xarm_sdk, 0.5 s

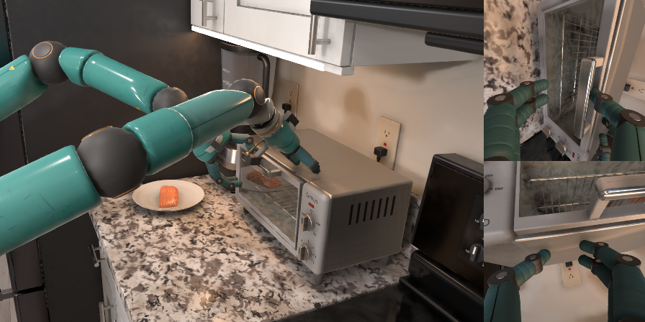R 797 -78 231, 73 15 -67, -8 99 14, 39, tips 0 -28 145, 12 29 146, -12 27 146. L 704 32 183, 71 0 -70, 70 -1 71, 55, tips 0 43 146, 12 -29 146, -12 -29 146. Camera 261 -841 587, 42 83 -36, 90 -44 4
right.set_servo_cartesian([797.5, -78.0, 230.5, 168.4, 46.8, 175.9])
right.set_gripper_position(263)
right.move_thumb(0.0, -28.1, 145.0)
right.move_index(11.5, 28.7, 146.3)
right.move_middle(-11.5, 27.5, 146.2)
left.set_servo_cartesian([704.0, 31.7, 183.0, 134.4, -0.2, 89.7])
left.set_gripper_position(371)
left.move_thumb(0.0, 42.8, 146.3)
left.move_index(11.5, -29.4, 146.3)
left.move_middle(-11.5, -29.4, 146.3)

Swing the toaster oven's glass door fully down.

right.set_servo_cartesian([800.0, -77.5, 214.5, 169.0, 45.7, 176.4])
right.set_gripper_position(281)
right.move_thumb(0.0, -30.3, 146.1)
right.move_index(11.5, 28.5, 147.2)
right.move_middle(-11.5, 28.4, 146.1)
left.set_servo_cartesian([691.3, 31.3, 178.6, 134.0, 0.1, 89.7])
left.set_gripper_position(240)
left.move_thumb(0.0, 22.9, 143.9)
left.move_index(11.5, -30.2, 146.0)
left.move_middle(-11.5, -30.2, 146.0)
